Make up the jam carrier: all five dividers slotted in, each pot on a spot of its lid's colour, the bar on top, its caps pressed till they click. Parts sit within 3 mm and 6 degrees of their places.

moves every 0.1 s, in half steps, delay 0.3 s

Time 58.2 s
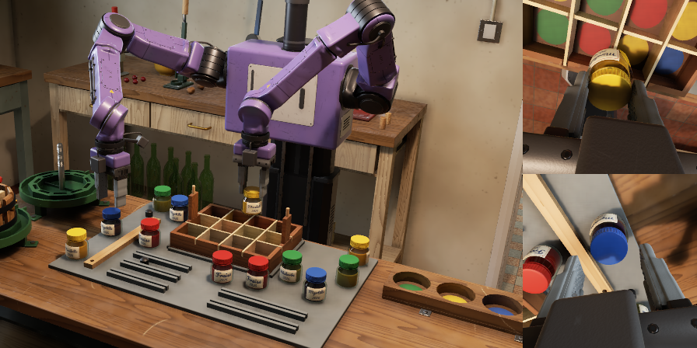C522 R417675633500600500424500565060e406585709 L500669642501600500407501538043e562559640

hold
hold
L500522500
R500504500 L501546502
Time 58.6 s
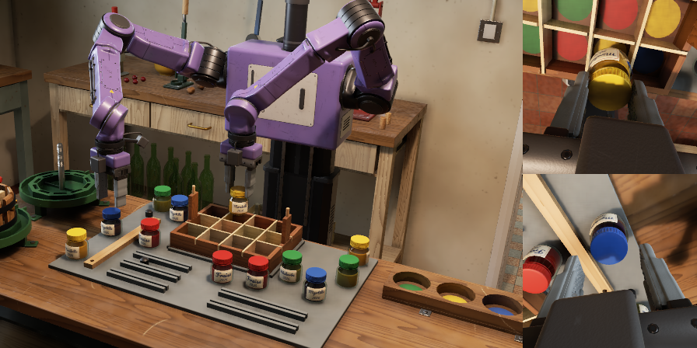C522 R417675633500600500424500564060e406585709 L496669642500600500409500542043e560560640

R502526499 L503564501
R502550499 L500568500
R502558499 L500556500e473528489
R502550499 L500538500e482522491
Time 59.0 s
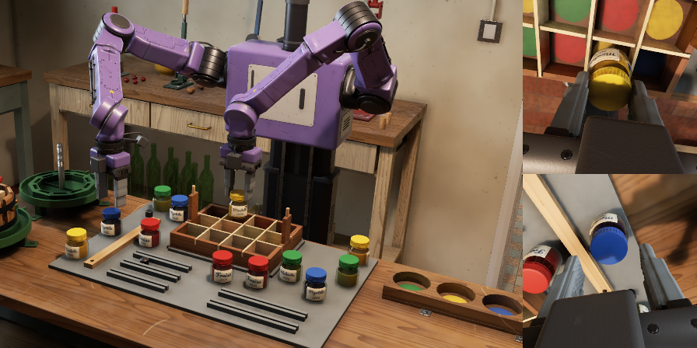C522 R417675633500600500424500565060e406585709 L496673642500600500409500542043e559561639

Le492512493
hold
R501504502
R501502502500500500460 L500502500500500500510
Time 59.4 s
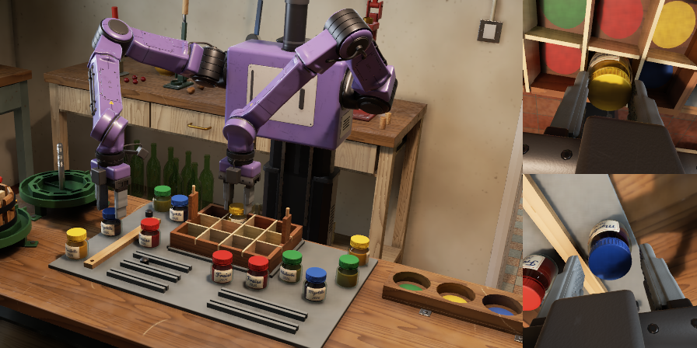C522 R417684633500600500424500565060e406589706 L496682642500600500409500542043e553565638

R500500500500500500460 L500502500500500500508
R500500500500500500460
R500500500500500500490
R500496500500500500490 L502494499
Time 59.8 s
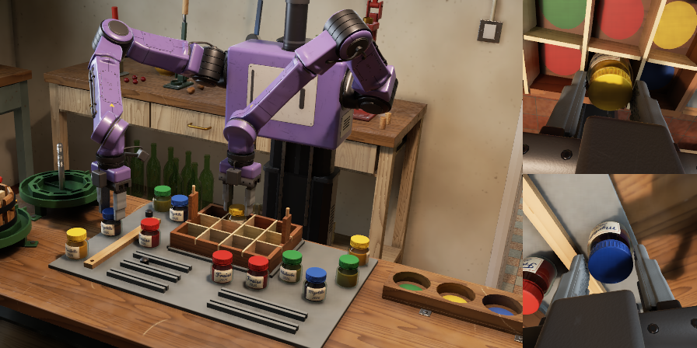C522 R418684633500600500424500565043e406589706 L496682642500600500409500542053e553566638

R502470499500500500490 L506468499500502500500
R510440498 L517440494500506500500
R533414491500496500500 L552436478500518500500
R563400484500492500500 L590452462500532500500e611476477
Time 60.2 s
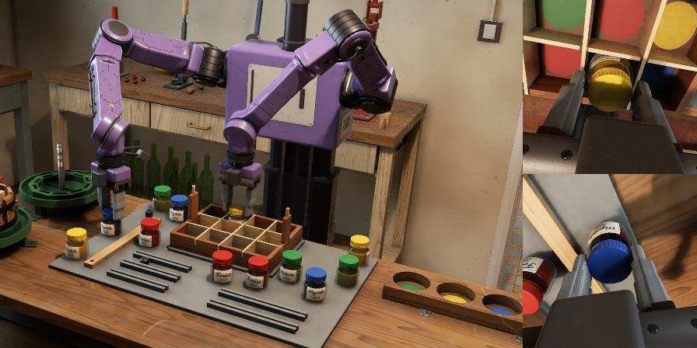C522 R418684633500600500424500564043e406589706 L496682642500600500409500542051e553566638

R590404475500488500500 L622476449500544500500e632490467
R609416469500488500500 L640492441500548500509e645504465
R623442465500486500500 L646502438502550499500e652514471
R631466463500486500500 L646506438502552499500e656522480
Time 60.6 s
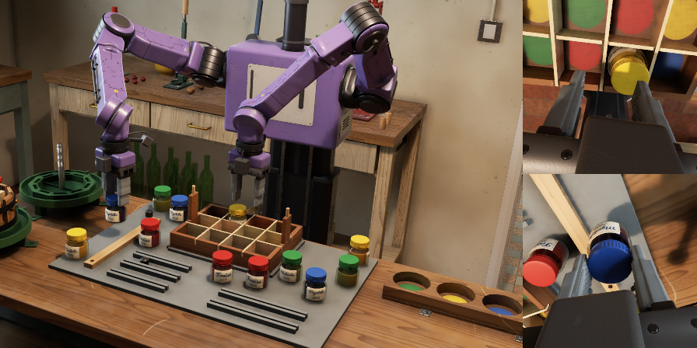C522 R424670631500600500422500562043e408583707 L506673638500600500416500553051e568561636

R635484463500484500500 L646508440499552498500e659530492
R640496463500484500500 L646508440499552498500e662538506
R641506462500484500500 L646508440499552498500e663546518
R641516462500484500500 L646508440499552498500e663556532
